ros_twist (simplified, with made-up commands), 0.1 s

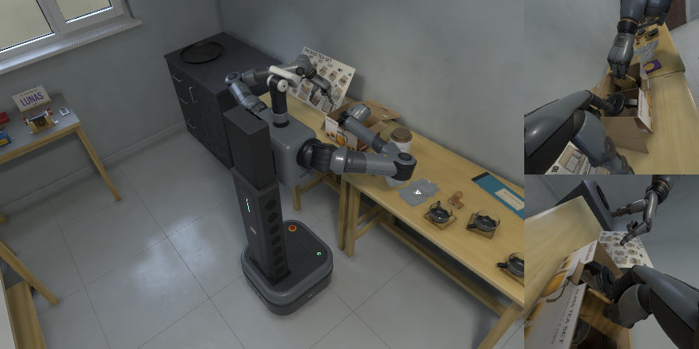R 527 16 903, 46 2 -89, 29 94 17, 2, tips 17 37 123, 24 57 125, 6 55 124, -14 43 57. L 488 232 954, -1 0 -100, -60 80 1, 69, tips 17 13 122, 29 -101 125, 6 -44 75, -13 -40 66. Base. Camera -653 -1007 2055, 36 63 -69, 80 -58 -11

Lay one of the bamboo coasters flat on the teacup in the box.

right_twist: {linear: {x: -0.004, y: -0.002, z: 0.121}, angular: {x: 0.00, y: 0.00, z: 0.00}}
right_gripper: {position: 0.000}
right_thumb: {thumb_x: 0.000, thumb_y: 0.000, thumb_z: 0.000}
right_index: {index_x: 0.000, index_y: 0.000, index_z: 0.000}
right_middle: {middle_x: 0.000, middle_y: 0.000, middle_z: 0.000}
right_ring: {ring_x: 0.000, ring_y: 0.000, ring_z: 0.000}
left_twist: {linear: {x: 0.000, y: 0.000, z: 0.000}, angular: {x: 0.00, y: 0.00, z: 0.00}}
left_gripper: {position: 0.069}
left_thumb: {thumb_x: 0.000, thumb_y: 0.000, thumb_z: 0.000}
left_index: {index_x: 0.000, index_y: 0.000, index_z: 0.000}
left_middle: {middle_x: 0.000, middle_y: 0.000, middle_z: 0.000}
left_ring: {ring_x: 0.000, ring_y: 0.000, ring_z: 0.000}
cmd_vel: {linear: {x: 0.000, y: 0.000}, angular: {z: 0.00}}
